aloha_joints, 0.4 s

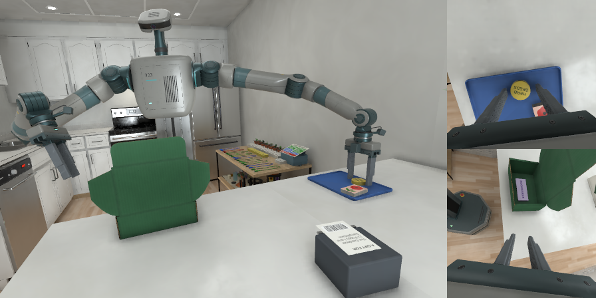R joints 36 51 -33 119 73 -88 -44, 550 -251 1109, 19 38 -91, 98 0 20, 35. L joints 45 76 -72 50 100 -64 -106, 421 830 954, 0 -1 -100, 97 26 0, 78. Torso joints 929. Base. Camera 1303 222 1325, -97 5 -22, 6 100 -6
[0.790, 1.330, -1.262, 0.867, 1.750, -1.116, -1.844, 0.61, 0.628, 0.884, -0.575, 2.073, 1.272, -1.542, -0.775, 0.27, 0.929, 0.000, 0.000, 0.000]

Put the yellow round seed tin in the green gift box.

[0.780, 1.324, -1.263, 0.863, 1.747, -1.102, -1.841, 0.61, 0.628, 0.884, -0.575, 2.073, 1.272, -1.541, -0.775, 0.27, 0.929, 0.000, 0.000, 0.000]
